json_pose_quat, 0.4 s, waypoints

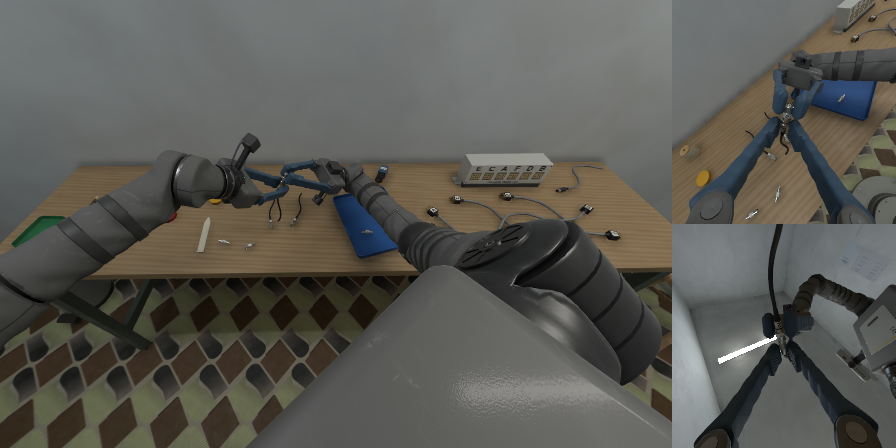R 531 -313 241, 1 87 50, -93 19 -31, 9. L 545 -285 210, 20 -75 -63, -94 3 -34, 13. Camera 78 -52 644, 49 -44 -75, -67 -74 0
{"right": {"position": [0.531, -0.313, 0.241], "rotation": [0.717, -0.410, 0.287, 0.485], "gripper": 0.009}, "left": {"position": [0.545, -0.285, 0.210], "rotation": [0.178, 0.574, -0.695, 0.393], "gripper": 0.013}}

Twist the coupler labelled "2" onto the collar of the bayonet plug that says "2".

{"right": {"position": [0.532, -0.313, 0.240], "rotation": [0.713, -0.416, 0.289, 0.485], "gripper": 0.024}, "left": {"rotation": [0.178, 0.574, -0.696, 0.394], "gripper": 0.000}}
